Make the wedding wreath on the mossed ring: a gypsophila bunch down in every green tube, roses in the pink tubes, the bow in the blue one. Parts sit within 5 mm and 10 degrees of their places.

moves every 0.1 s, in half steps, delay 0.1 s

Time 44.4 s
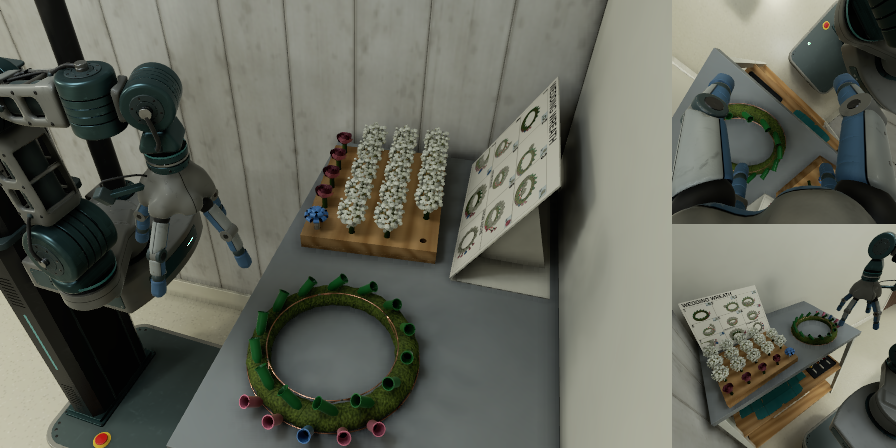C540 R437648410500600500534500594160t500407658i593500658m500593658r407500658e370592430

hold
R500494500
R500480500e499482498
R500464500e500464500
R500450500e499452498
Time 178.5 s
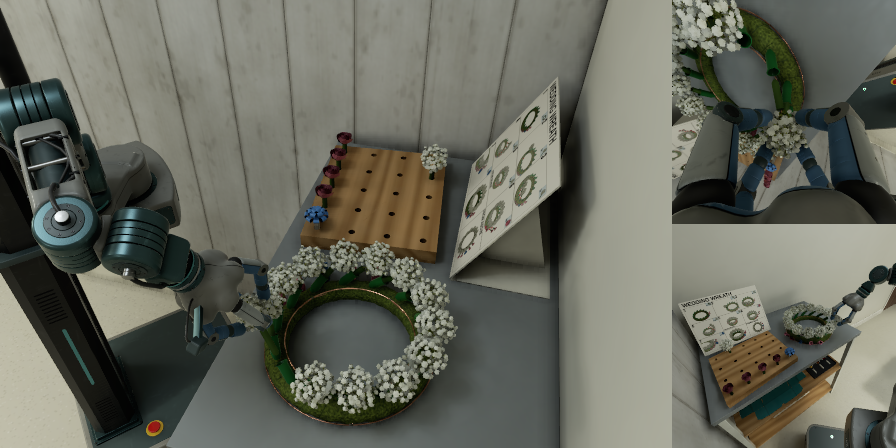C540 R460669394539586532430506571050t500467656i533500657m500535657r470500657e392594419

R509510490499502503500
R509514490
R511516490
R513518484
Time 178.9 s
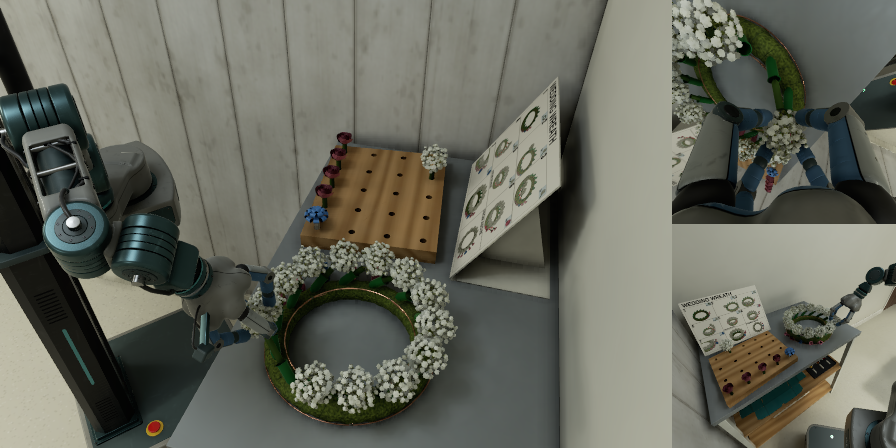C540 R462672392538587531430505572050t500467656i533500657m500535657r470500657e394596418

R513520483
R512520485
R511516490
R506508493
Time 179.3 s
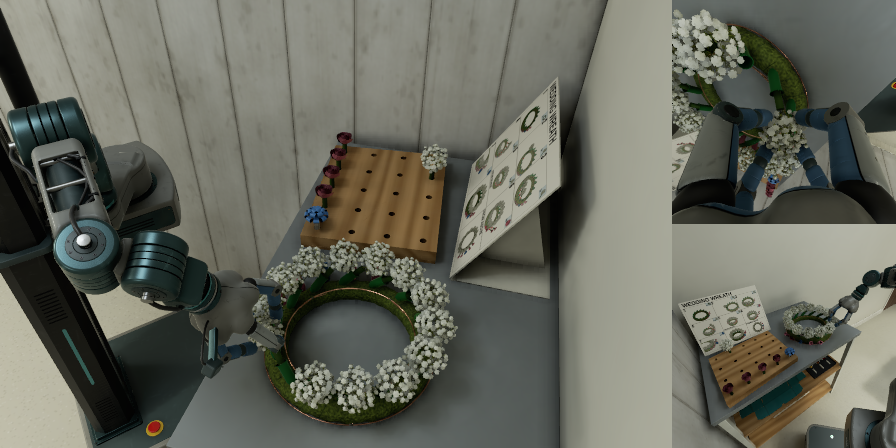C540 R464676389538587531430505572050t500467656i533500657m500535657r470500657e397599415

hold
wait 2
R500498500t500507498i488500496m500488497r510500497
R499498498t500499500i499500500m500499500r499500500
R499496498t500498500i502500500m500502500r498500500
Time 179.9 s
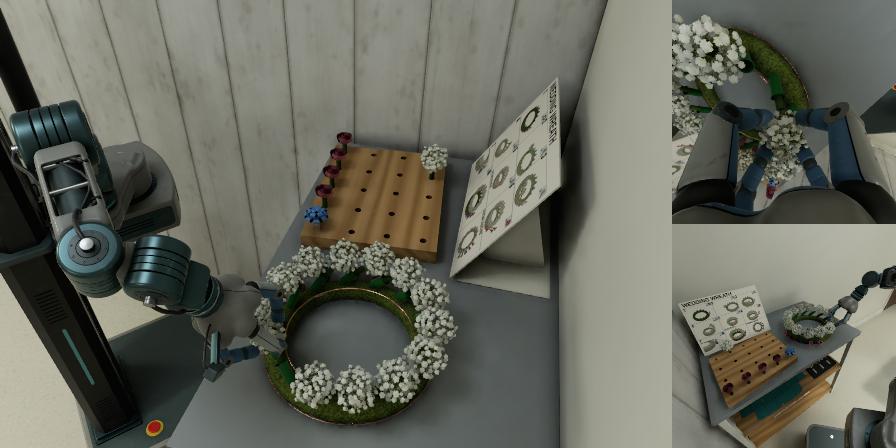C540 R465677389538587531430505572050t500467656i533500657m500535657r470500657e398600414

R497496499t500496500i504500500m500504500r496500500
R497490497t500490500i511500499m500510499r487500499
R493484494t500488501i513500500m500512500r485500500
R488468490t500492501i509500500m500507500r489500500
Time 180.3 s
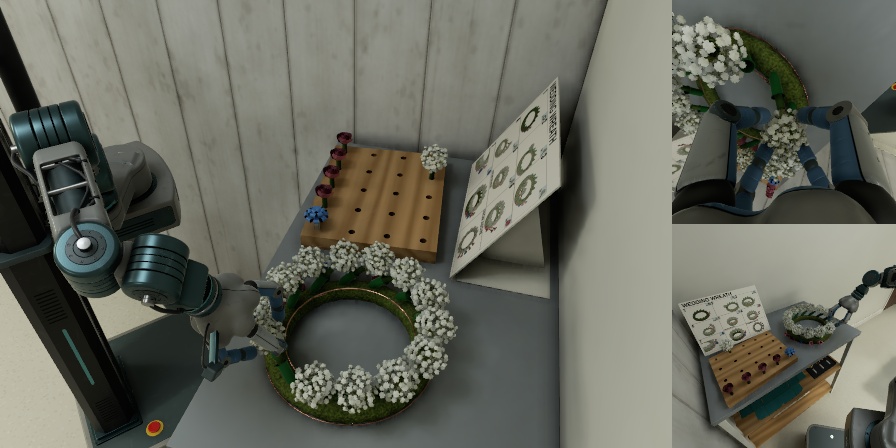C540 R465676388538587531430505572060t500461657i539500658m500540657r464500657e398600414

R486454492501502502500
R502444518501510504500
R527444550505518507500
R546450579505526509500
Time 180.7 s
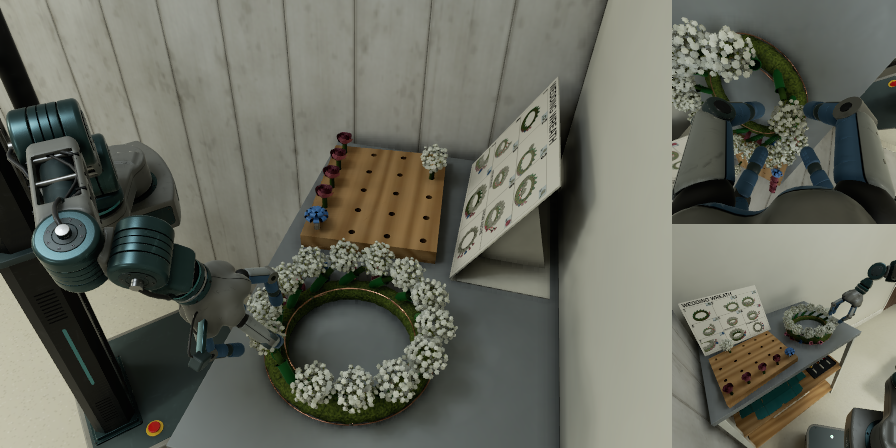C540 R463667388538587530433504574075t500453658i547500658m500547657r454500657e398598415

R556462590506530511500
R560470595506530511500
R562476594506530511500
R565480596505528509500e514474563
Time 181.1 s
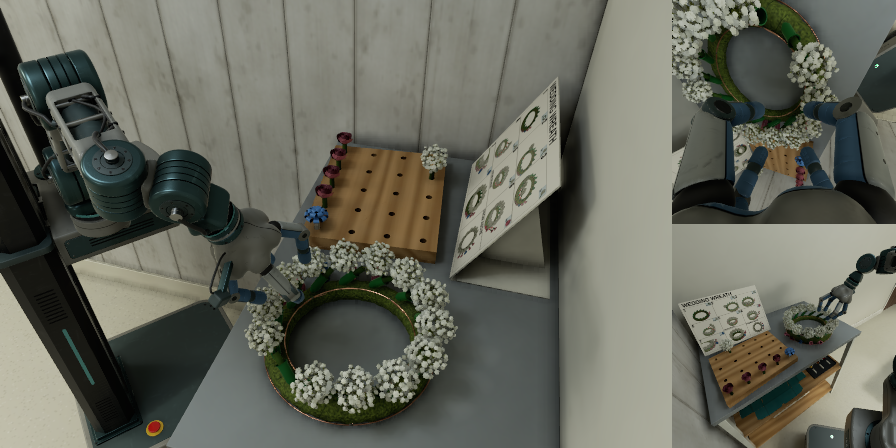C540 R472659403538589526447497585075t500453658i547500658m500547657r454500657e400587430

R563484596505528509500
R563486596505528507500
R565488597505528507500
R565490597505526507500
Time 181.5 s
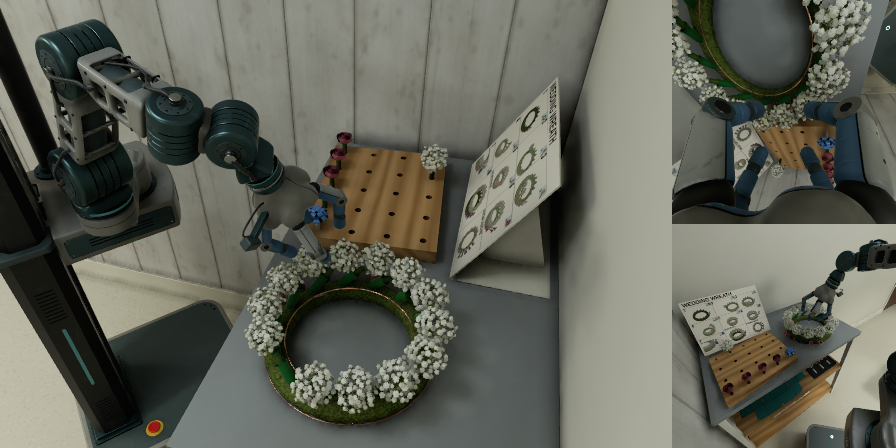C540 R487655425537590522469490595075t500453658i547500658m500547657r454500657e404582443

R565492596505526507500
R565494596504526505500
R565498597504526505500
R564500598504528505500
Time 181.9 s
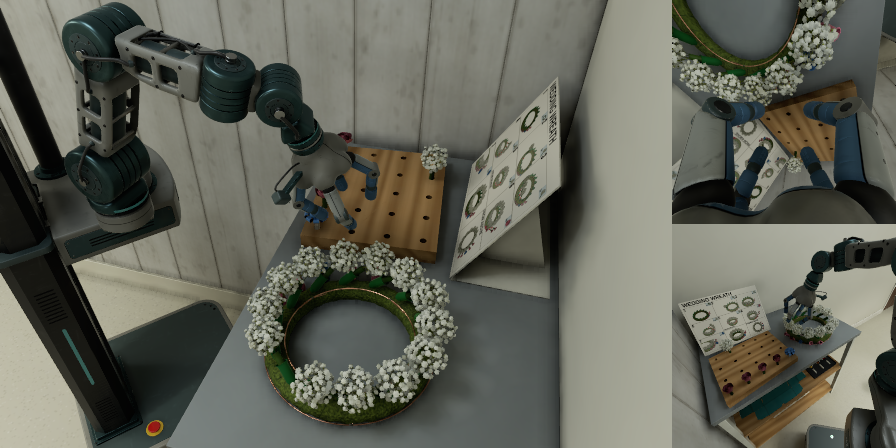C540 R501653445537591518489485598075t500453658i547500658m500547657r454500657e411581453

R565500597504528505500
R565502596504528505500
R565504596504526505500
R565506596503528503500e557514545
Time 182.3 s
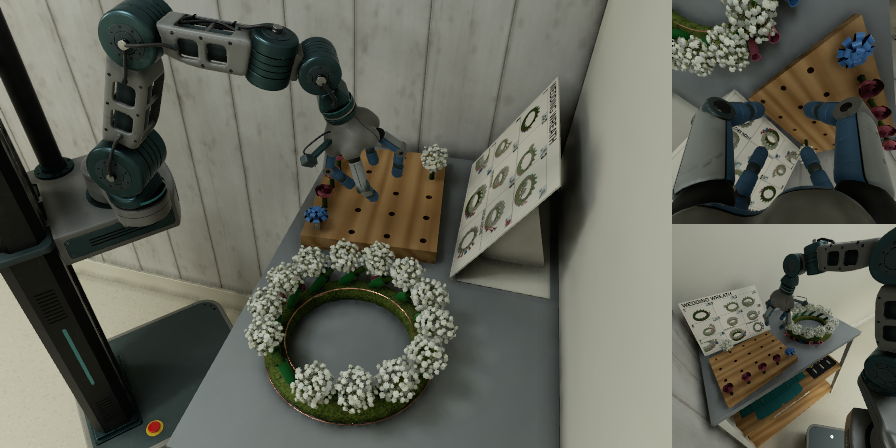C540 R515653466536592514510482598075t500453658i547500658m500547657r454500657e421581463

R565508597503528503500
R565512596505528502500
R567514595505530502500
R565518596503532503500
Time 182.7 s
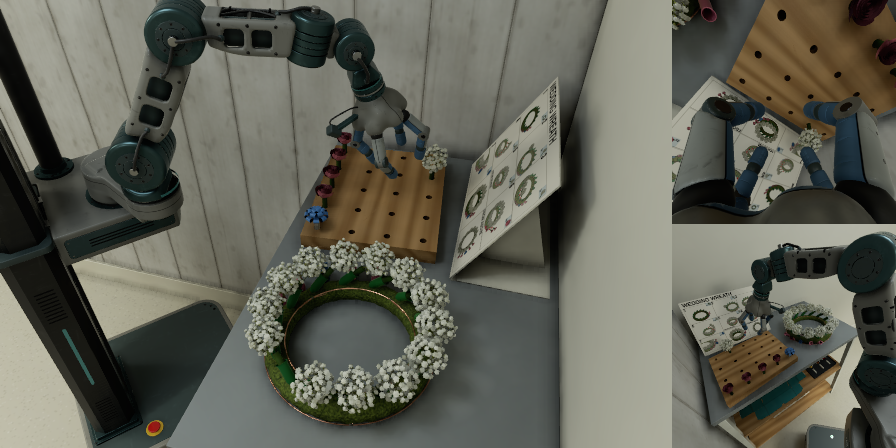C540 R528655486535593509530479593075t500453658i547500658m500547657r454500657e434584474

R564522594503532501500
R559526587504532501500
R553530574504532501500
R542530557504528501500
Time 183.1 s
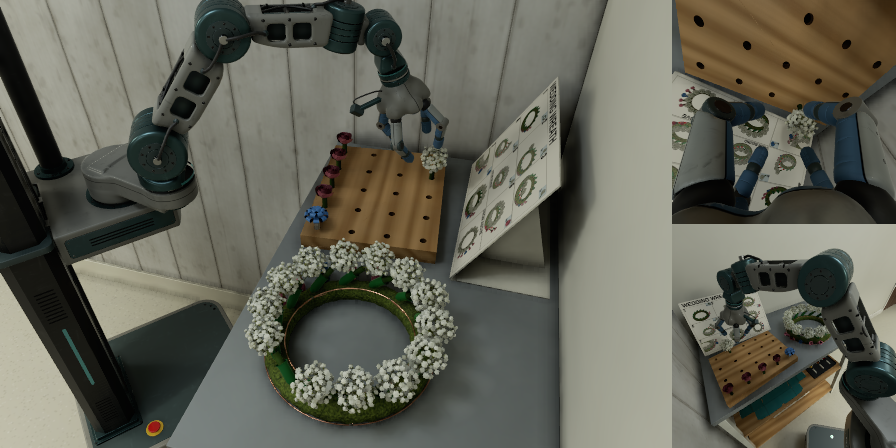C540 R540659503534594505548478585075t500453658i547500658m500547657r453500657e448590489

R530528542502522499500
R519524523502516499500
R510520511502510499500
R505514502
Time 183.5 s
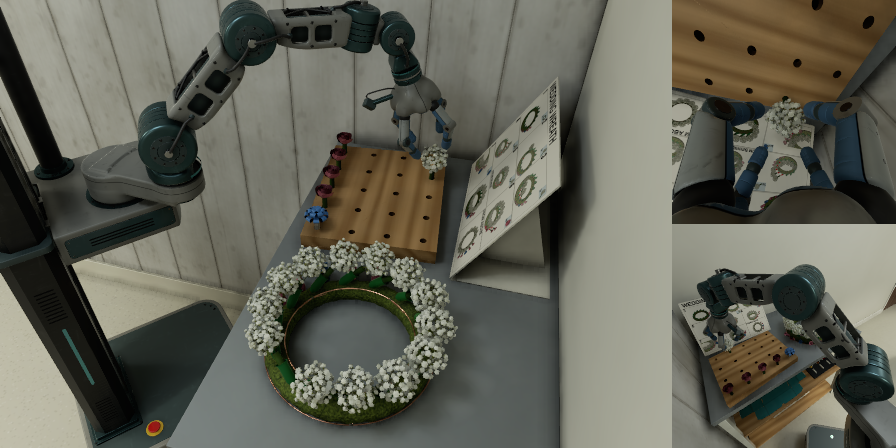C540 R548666515534594501565476572075t500453658i547500658m500547657r453500657e456596498

hold
R500500500499500498500
hold
hold
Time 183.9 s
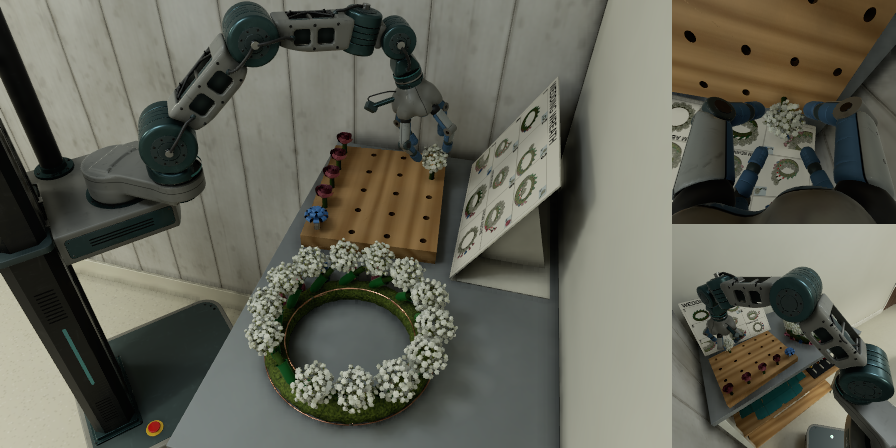C540 R549667515534594500566476571075t500453658i547500658m500547657r453500657e457597498

R504516501t500505500i495500500m500495500r504500500
R511532500
R515540499t500505500i495500500r504500500
R513536500t500505500i495500500m500495500r504500500
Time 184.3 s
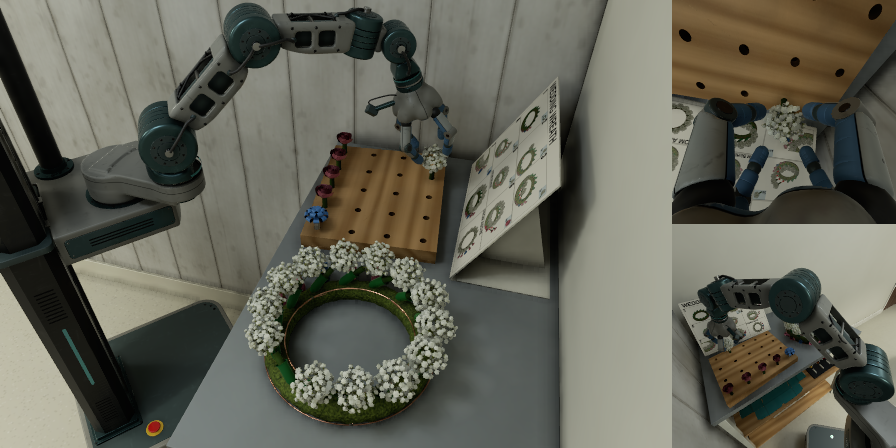C540 R550671515534594500566476571068t500457658i544500658m500544657r456500657e458598499

R509526501t500505500i495500500m500495500r504500500
R507516502t500505500i495500500r504500500
R503508501t500505500i495500500m500496500r504500500
Rt500505500i495500500m500496500r504500500
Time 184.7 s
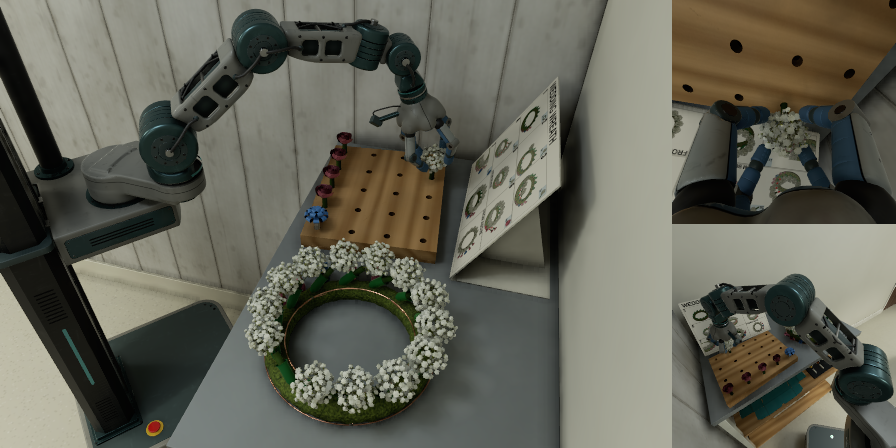C540 R552677515534594500566476571057t500463658i539500658m500539657r460500657e461601499

R500500500t500505500i495500500m500496500r504500500
Rt500505500i495500500m500496500r504500500
Rt500500499i499500500m500501500r504500501
Rr504500501
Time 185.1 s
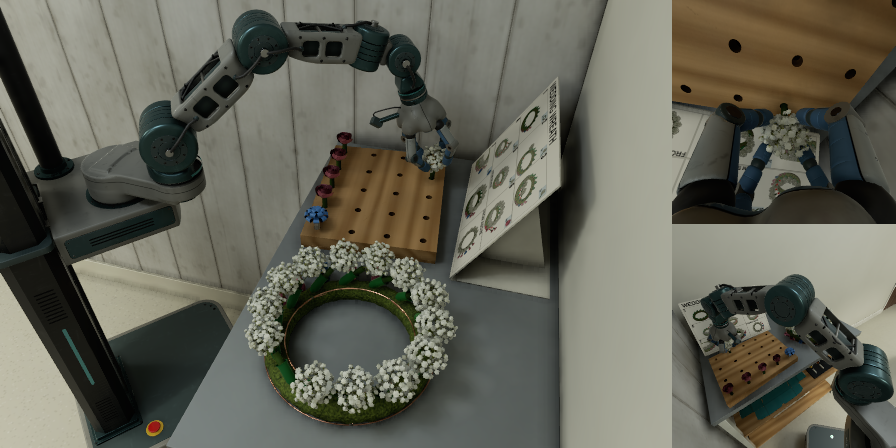C540 R552677515534594500566476571050t500467658i534500658m500536658r465500657e461601499

Rr504500501
Rt500507498i490500497m500491497r507500497
Rt500513496i481500493m500482494r515500493
Rt500517494i474500489m500475490r522500489
Rm500477491
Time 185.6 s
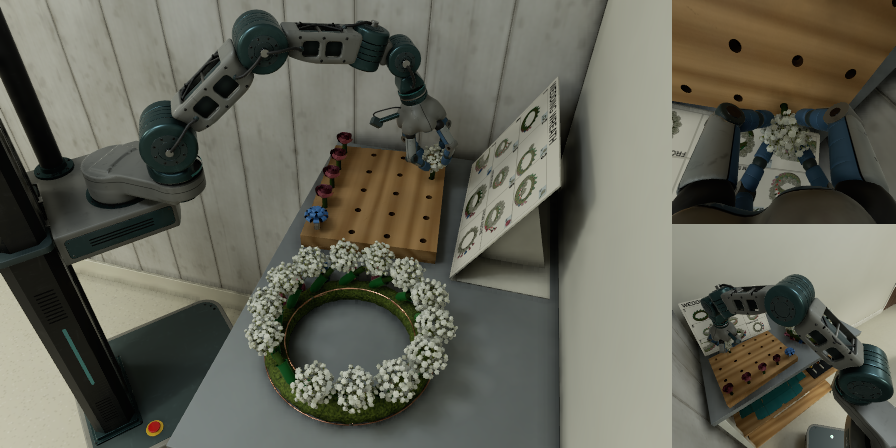C540 R552677515534594500566476571047t500469657i533500658m500535657r468500657e461601499

R500494500r521500491
R500484500
R500468500
R500452500
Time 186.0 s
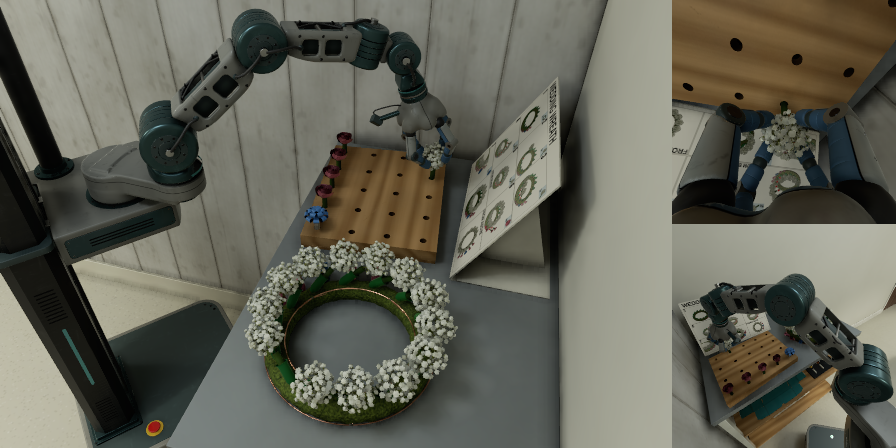C540 R552675515535594500566476571045t500470656i532500657m500534657r469500657e461600499

R495446491503508501500
R485450478506520500500
R476458464510530498500e473480472
R472468457513534500500e468478465
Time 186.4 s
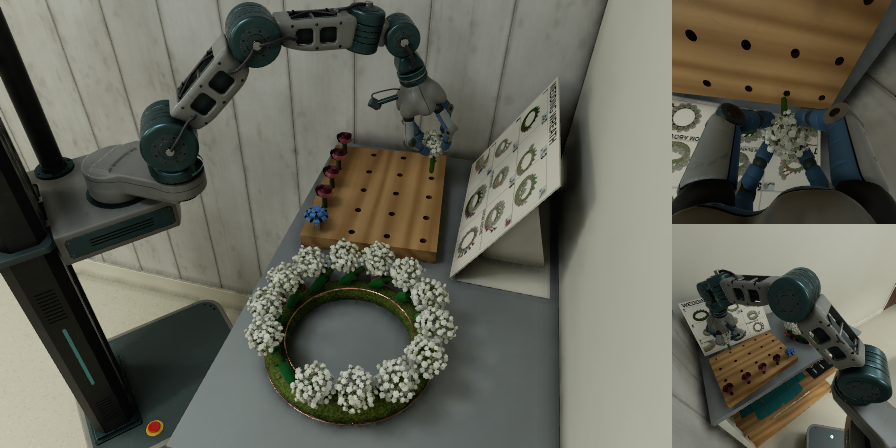C540 R550664512535594500572473564045t500470656i532500657m500534657r469500657e458597498

R471478455513536500500e469476467
R472484459515536499500
R471486462515536499500
R472486459515536499500
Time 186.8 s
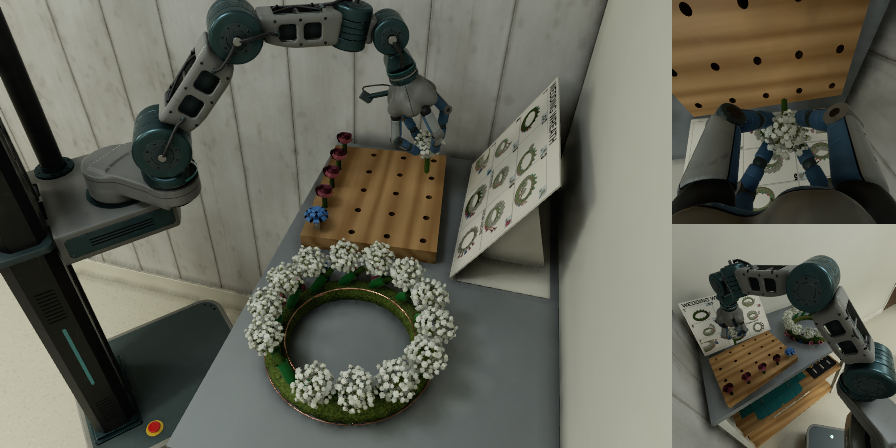C540 R544660503536593500586467540044t500470656i532500657m500534656r469500656e451592491

R473488461515536499500r519500492
R472490457515538499500
R469490456515536499500
R468492454515536499500
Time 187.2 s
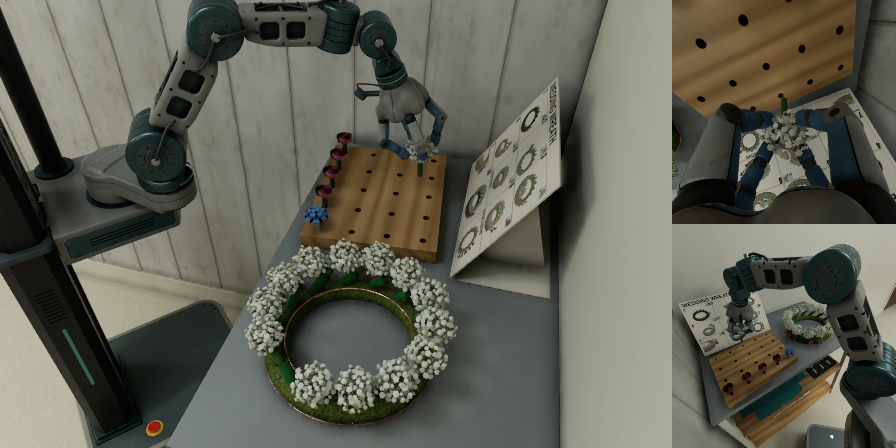C540 R538657494537593500592463512044t500470656i532500657m500534657r469500656e444588485

R468492454515536499500
R468492454515536499500
R468492452515536499500
R467492450515536499500
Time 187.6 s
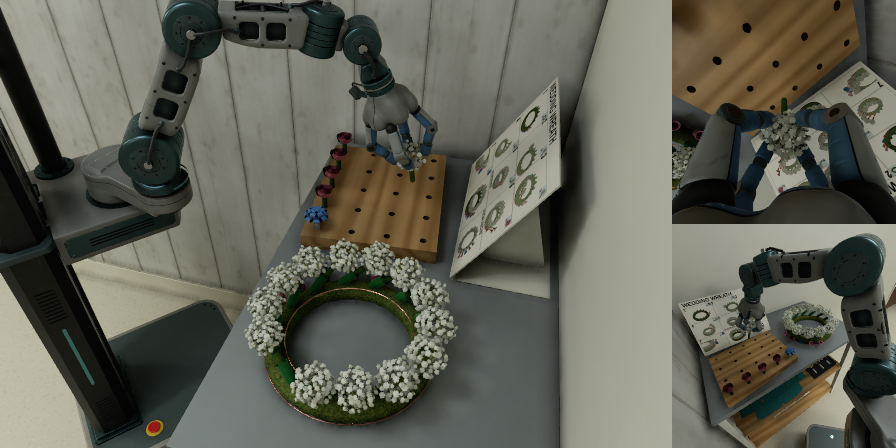C540 R533656486538592500592462487044t500470656i532500657m500534657r469500656e437584480

R467492450515536499500
R467494450516536498500
R467496450516536498500
R466496448515536499500
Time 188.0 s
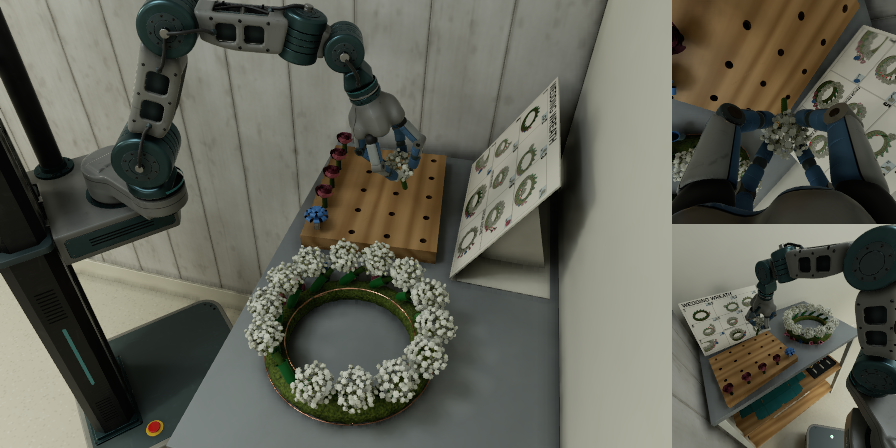C540 R525654474540592500582464456044t500470656i532500657m500534657r469500656e429581474

R464496449515536499500
R465496451516534498500
R464496449517534500500
R464496447517536500500e467498474
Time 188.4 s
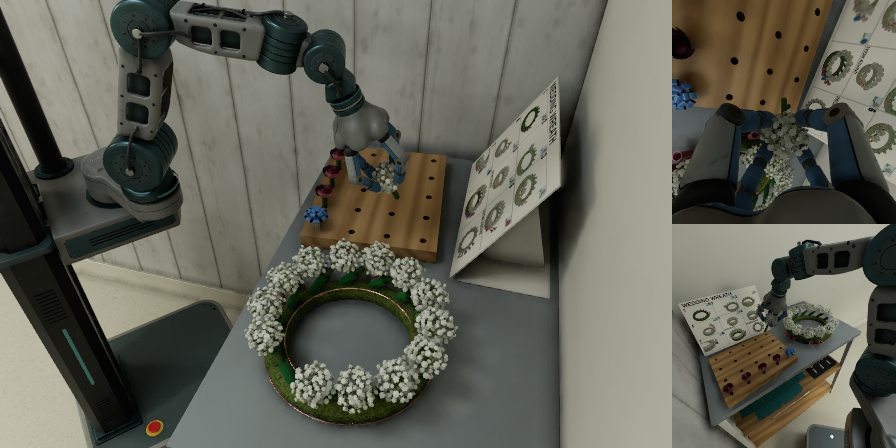C540 R518654464541591500567470432044t500470656i532500657m500534657r469500656e421579470

R466498448516536498500
R464498447516536498500
R464498449516536498500
R464500449516534498500
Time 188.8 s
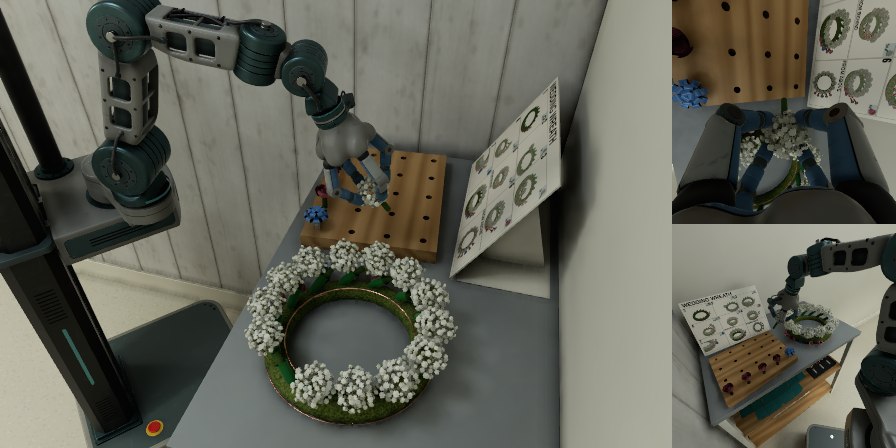C540 R510653453542591500546479414044t500470656i532500657m500534657r469500656e415579465

R466500447516534498500
R466500447516536498500m499478492r518500493
R464500449516536498500
R464502447517536500500
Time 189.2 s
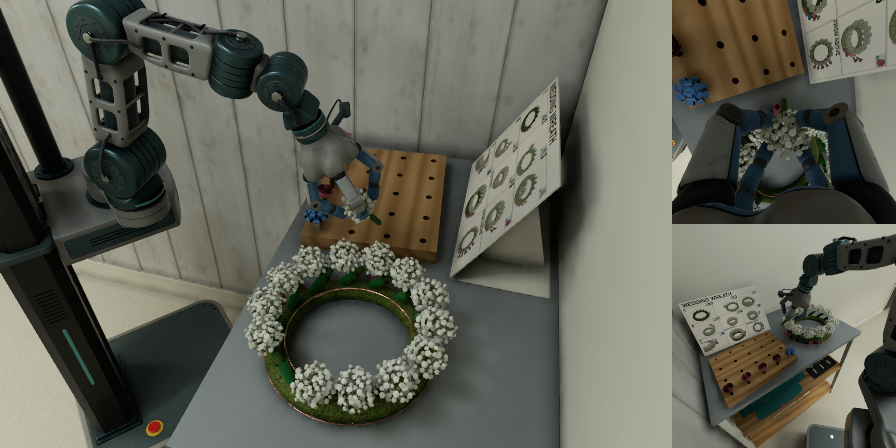C540 R503653442543590500522489403044t500470656i532500657m500534657r469500657e409578462

R466502447516534498500
R466502447516534498500
R464502449516534498500
R464502449516536498500
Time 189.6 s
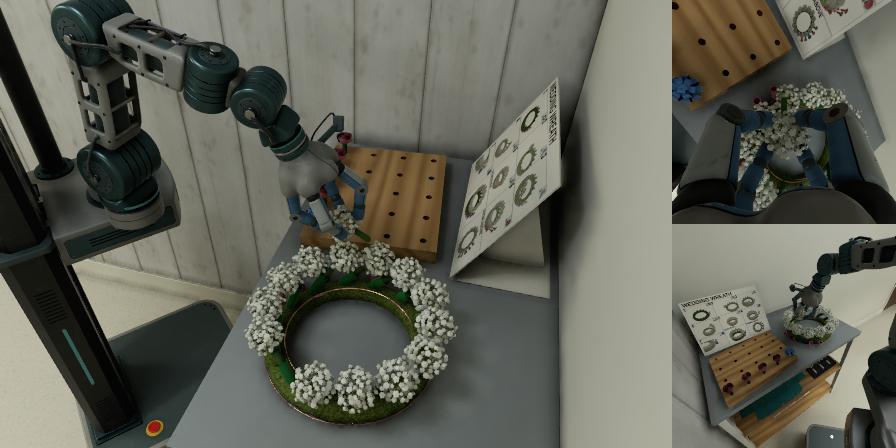C540 R497653432544590500500500400044t500470656i532500657m500534657r469500657e404578459

R467504450518536498500i476500489m499478491
R467504450518534498500e483502476
R466506448519534499500
R467504450518534498500
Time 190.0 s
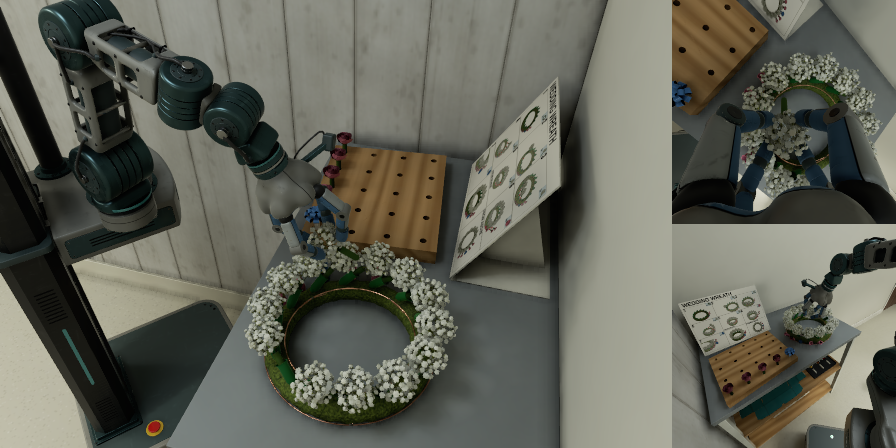C540 R490654421545589500474513404044t500470656i532500657m500534657r469500657e400578456

R468506452516536498500
R468508452516536498500m499478491
R467508450518534498500m499478491
R469506450518534498500m499478491
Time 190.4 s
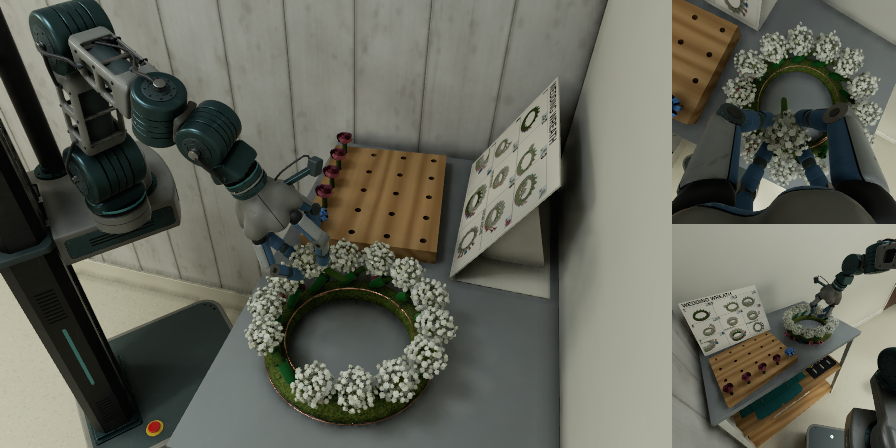C540 R482656409546589500449527418044t500470656i532500657m500534657r469500657e398578452

R470506453518534498500m499478491
R471508455519534499500m498478491r518500493
R471510455519534499500m498478491
R472512457518534498500m498478491
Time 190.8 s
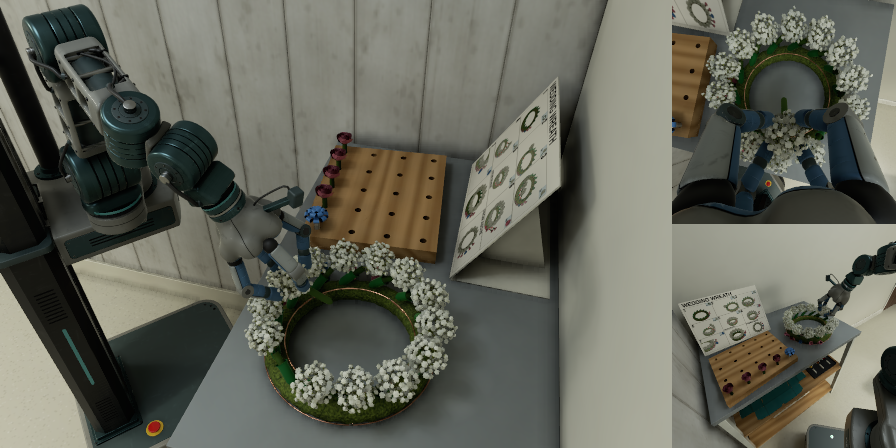C540 R476657401547588500433536435044t500470656i532500657m500534657r469500657e397579447

R474510458518536498500t500515494m498478491
R474510458518536498500m498478491
R477512461518534498500m498478491
R478514463518534498500m498478491
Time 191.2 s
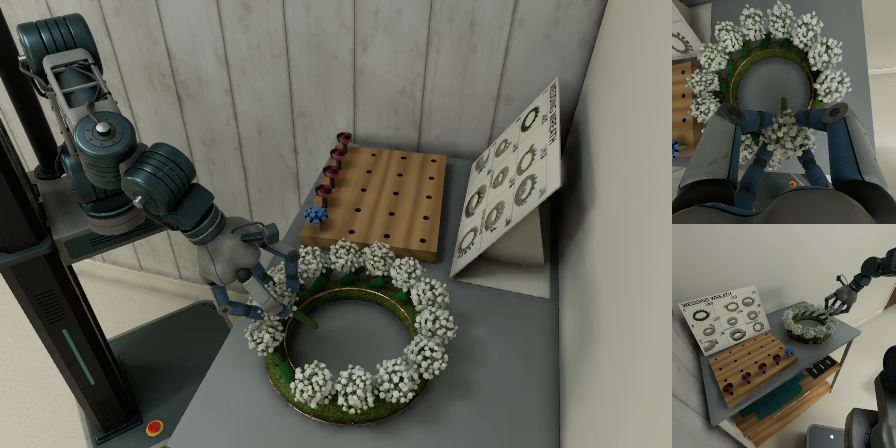C540 R471659392549587500420545460044t500470656i532500657m500534657r469500657e396580442

R479514465518534498500m498478491
R482514468518534498500m498478491
R483516470518532498500m498478491
R487516475516530498500m498478491r517500494e494510477
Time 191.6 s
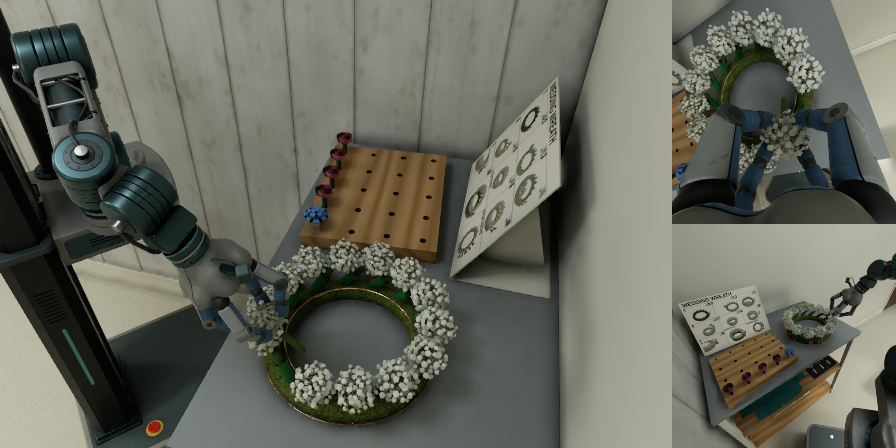C540 R466662384550587500414550488044t500470656i532500657m500534657r469500657e396582437

R490516478515526499500m498478491
R494516483513522500500m498478491
R498516488510518498500m498478491
R502512493506512500500m498478491
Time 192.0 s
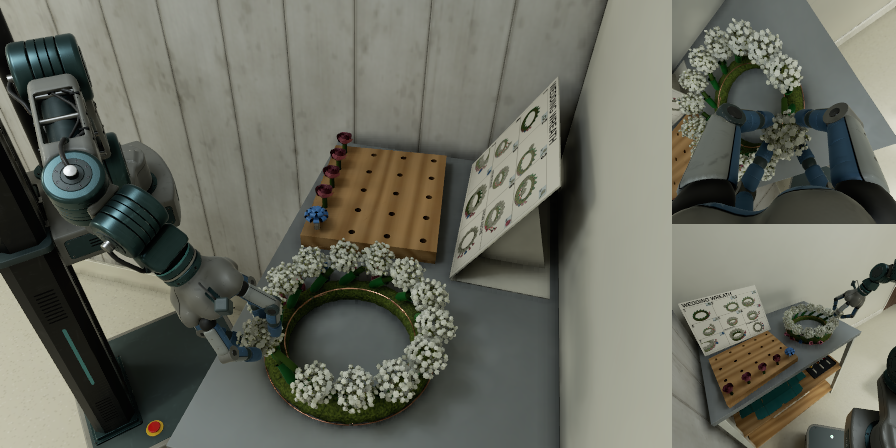C540 R464666379551586500414550512044t500470656i532500657m500534657r469500657e395584433

R501508497504506499500m498478491
R502504499502502499500m498478491
Rm498478491
Rm498478490
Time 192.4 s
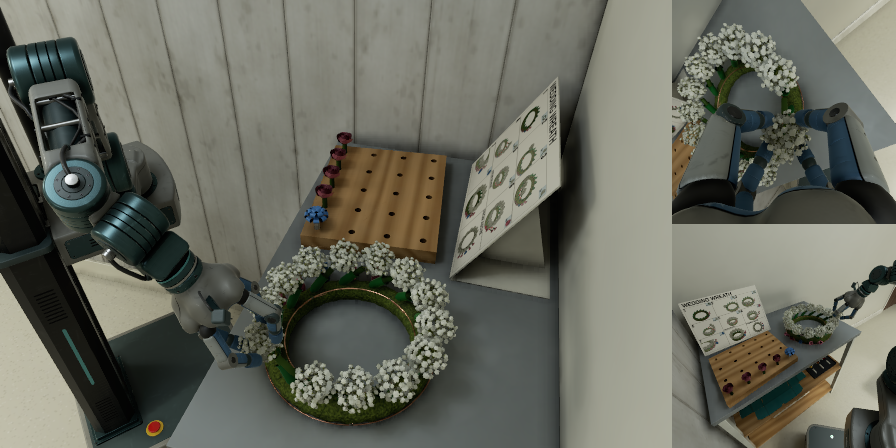C540 R465668378551586500415550517044t500470656i532500657m500534657r469500657e396585432

Rm498478490
Rm498478490
R506504500499502503500m497478491
R514510497499502504500m497478491
R518514496m497478491
R515516495501502504500m497478491
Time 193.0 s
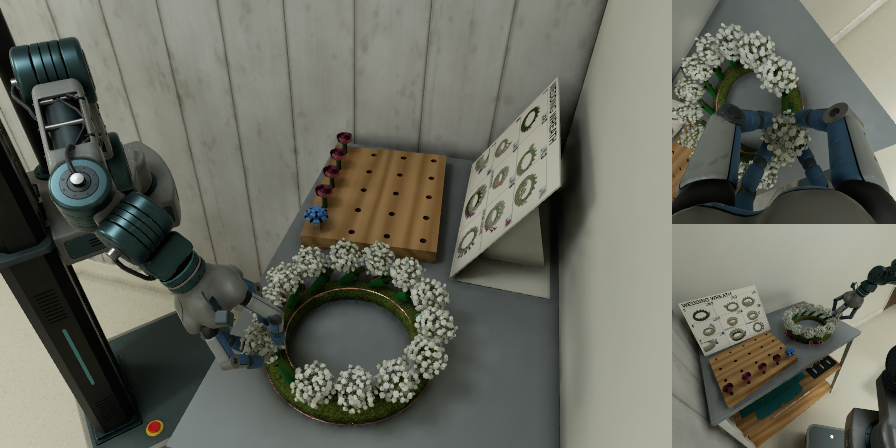C540 R466669378550587499415549518044t500470656i532500657m500534657r469500657e397585431

R513514495m497478490
R515514495498500501500m497478490
R518518491m497478491
R521522492m497478491
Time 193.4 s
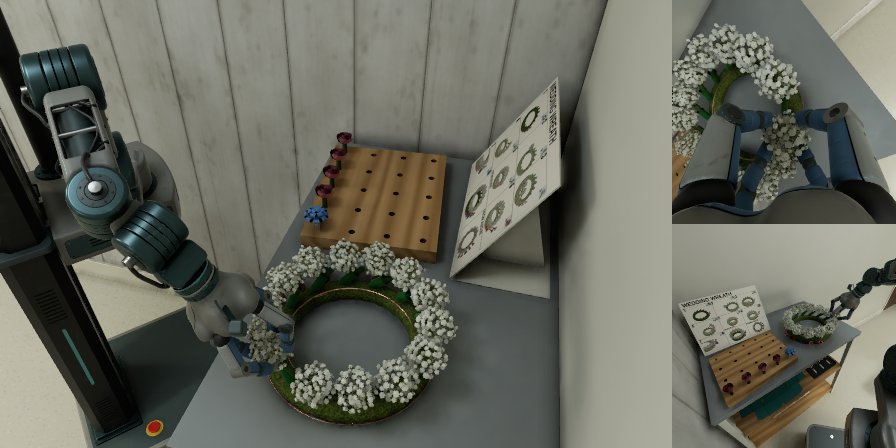C540 R469672377548587499414548518044t500470656i532500657m500534657r469500657e400587429

R519522493m497478491
R515518495m497478491
R508510497m497478491
Rm497478491
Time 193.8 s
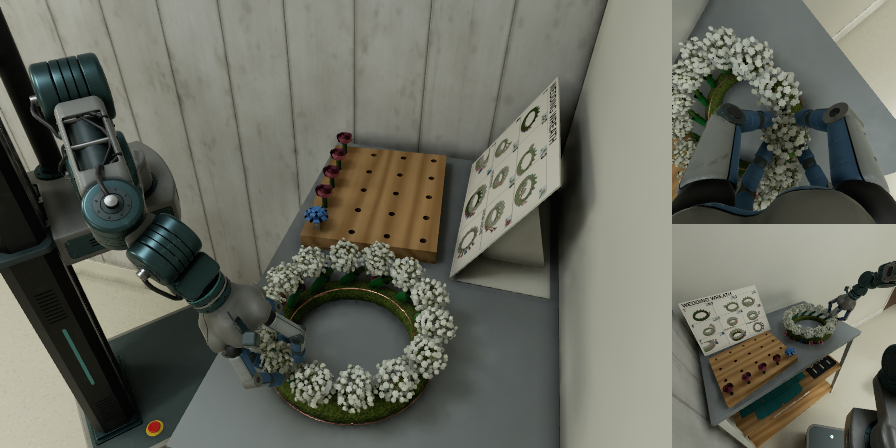C540 R473676375549587499414548518044t500470656i532500657m500534657r469500657e403589427

Rm497478491
Rm497478491
Rm497478491
Rt500508497i488500495m498488496r509500497
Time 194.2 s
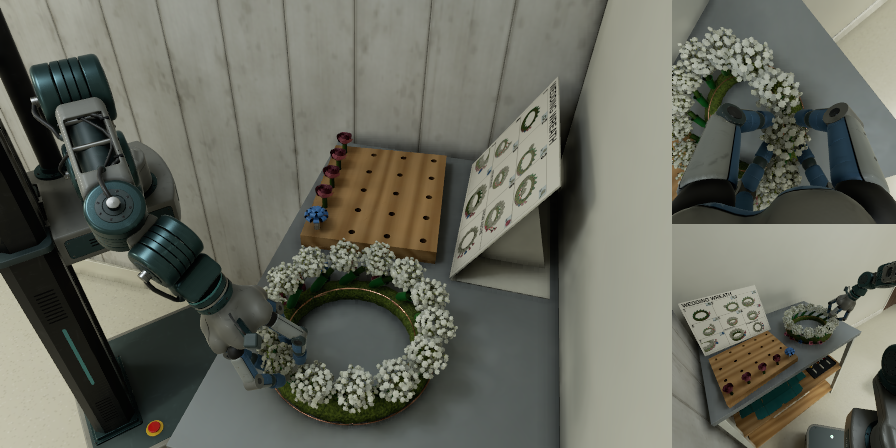C540 R473676375549587499414548518044t500470656i532500657m500534657r469500657e404589427

R500502500t500501500i499500500m500501500r499500500
R498500501t500498500i502500500m500502500r498500500
R498498501t500496500i504500500m500504500r496500500
R498494501t500493500i505500500m500505500r493500500
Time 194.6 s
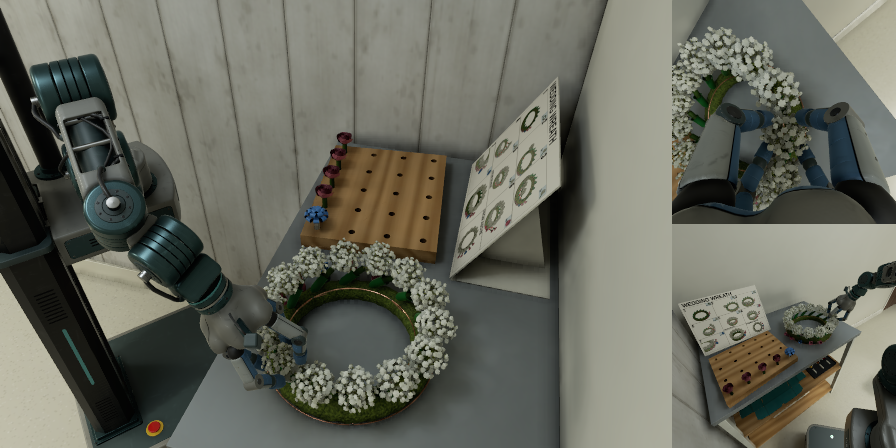C540 R473676375549587499414548518047t500469657i533500657m500535657r468500657e404589427

R496490499t500492501i506500500m500505500
R487478500i503500500m500502500r496500500
R478464499t500498500m500499500
R480450516499498503500
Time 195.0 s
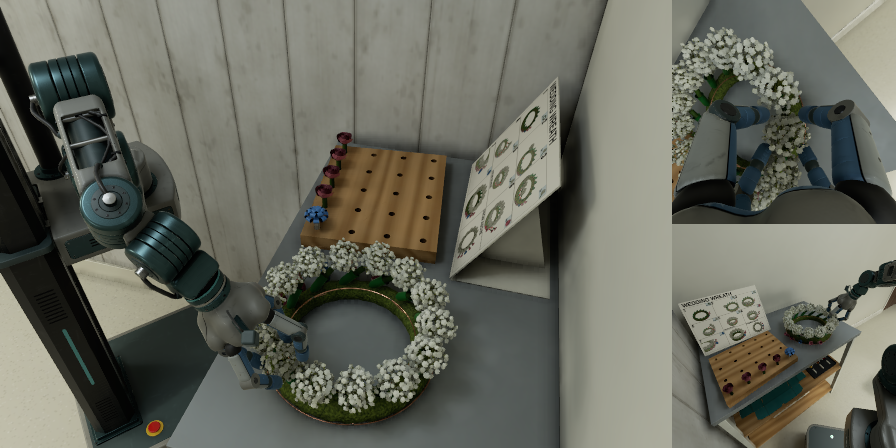C540 R472674375548587499414548518061t500461657i539500657m500541657r461500657e403588428

R489444540496492508500m500499500
R505448571494486513500
R514456591494482517500
R521466603494478519500e504476569
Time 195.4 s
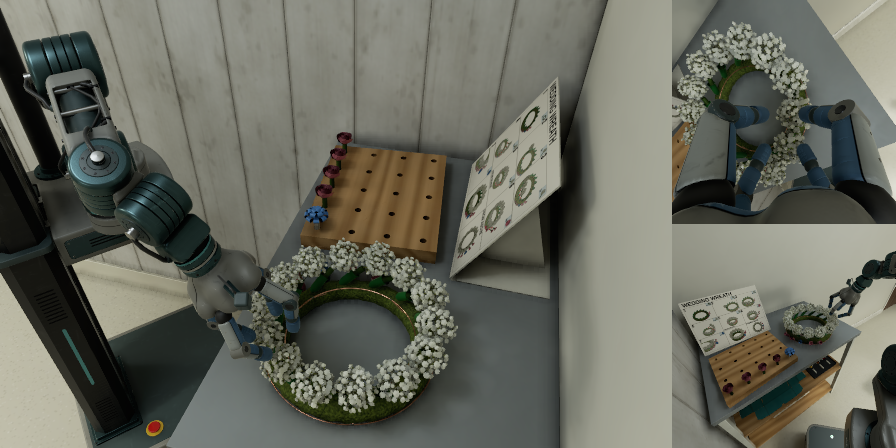C540 R469663383545589499411544513059t500461657i539500657m500539657r461500657e400583437

R523474609492478520500e503480567
R523480611494480519500
R525482610494480519500
R527486609496480518500
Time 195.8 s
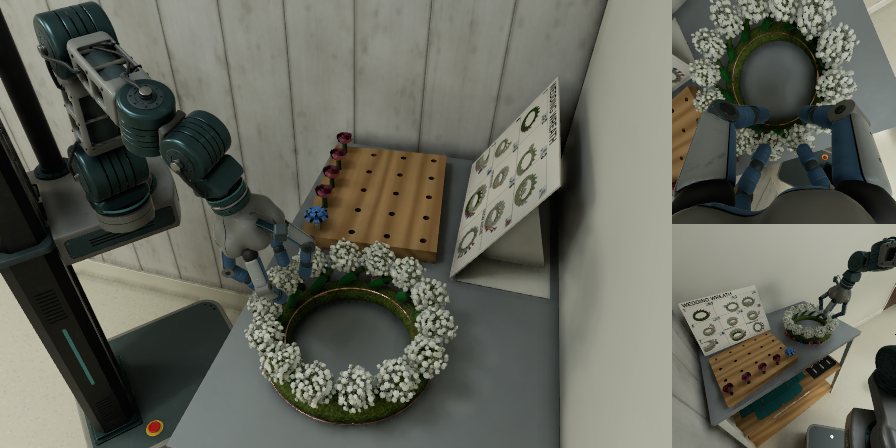C540 R473657405533594499406533497059t500461657i539500657m500539657r461500657e400579451

R527490609496480518500
R527492609495480517500
R527496609497482516500
R527496609497482516500
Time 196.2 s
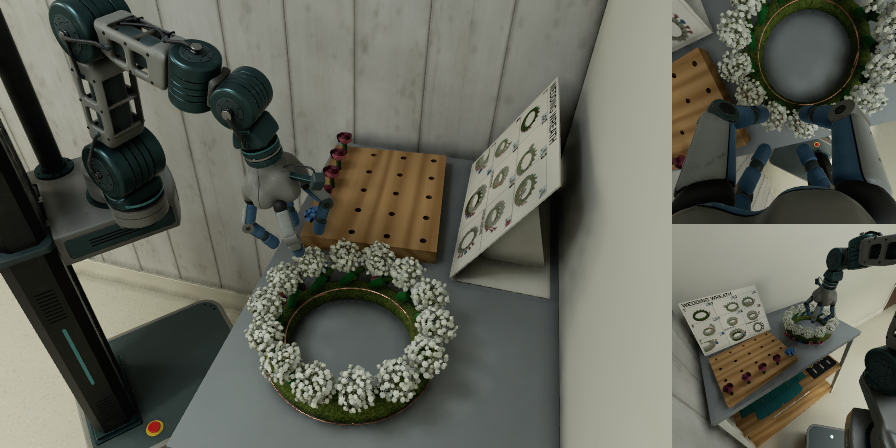C540 R477655425522598500404522484059t500461657i539500657m500539657r461500657e403577462

R528500607498482518500e530500525
R529502609498480518500
R527504607500480517500
R527506609499480515500
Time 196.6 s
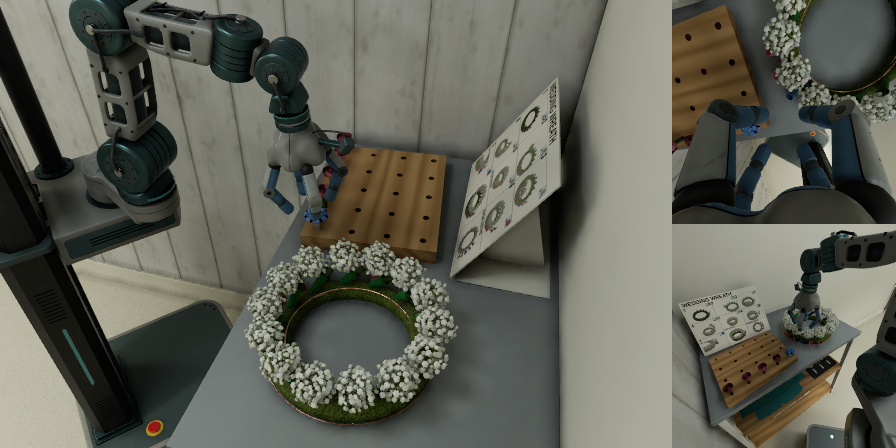C540 R483655450509600500405509469059t500461657i539500657m500539657r461500657e409577468

R527508609501480515500
R527512607502480516500
R527516607502480518500
R528520607502480518500
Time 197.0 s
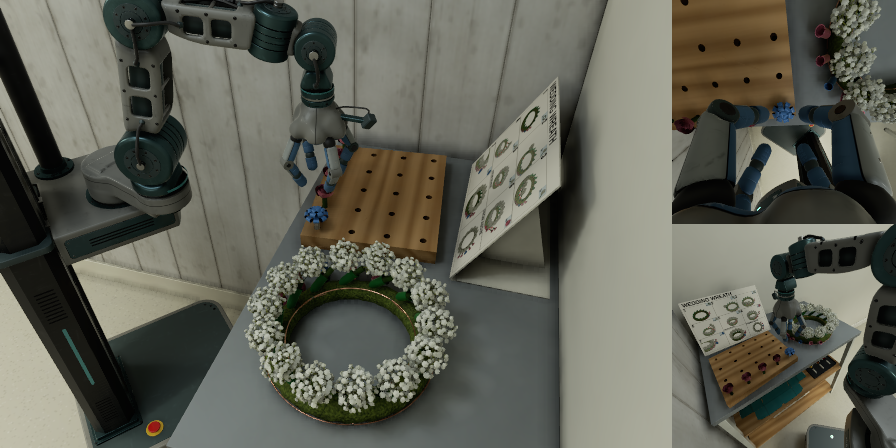C540 R488656470499600501409499458059t500461657i539500657m500539657r461500657e419578476

R528522605502480518500
R524528600504478518500
R520532591506478517500
R517534575505480515500
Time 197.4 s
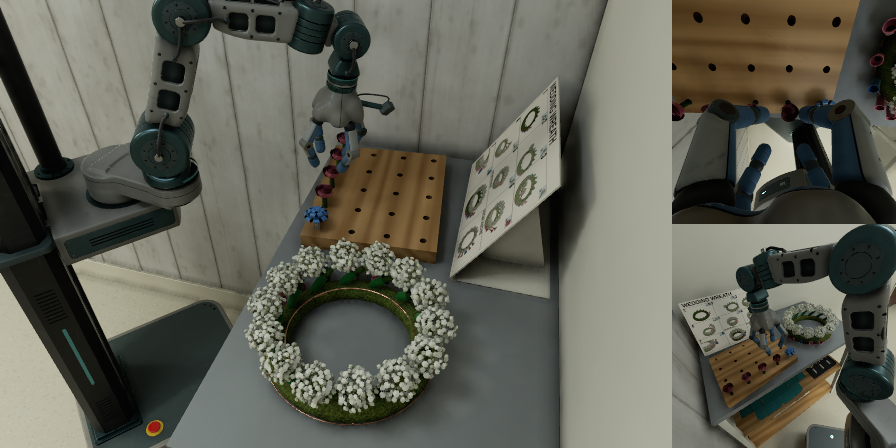C540 R493660493485599501418488444059t500461657i539500657m500539657r461500657e434581486

R514534555505484513500
R507532536504488511500e538516533
R502528518505492507500e522510524
R499520509e510504511
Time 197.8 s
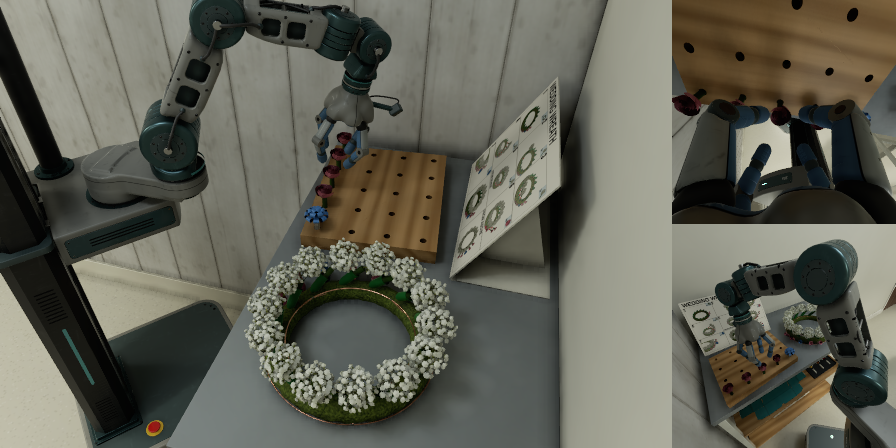C540 R496667507474597501428481433059t500461657i539500657m500539657r461500657e446586494

R501508502500498500500
hold
hold
hold
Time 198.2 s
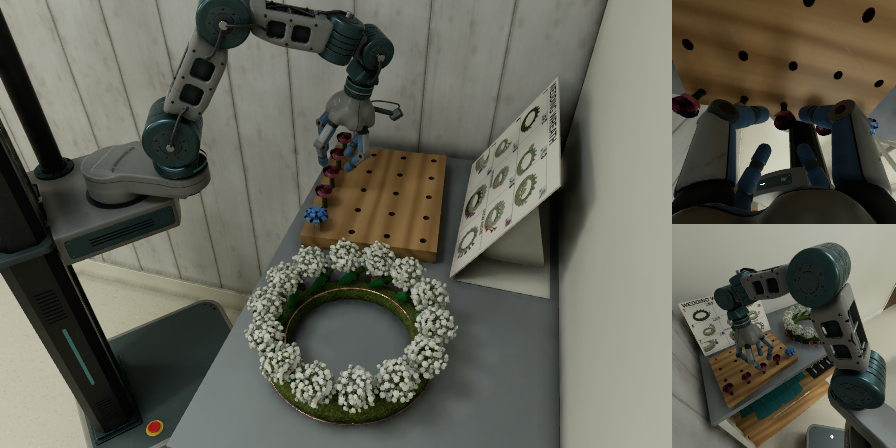C540 R496671509472596501430480431059t500461657i539500657m500539657r461500657e447586495

R494516500t500504500i495500500m500496500r505500500
R489532500
R487538500i495500500m500496500r505500500
R489536500t500504500i495500500m500496500r505500500
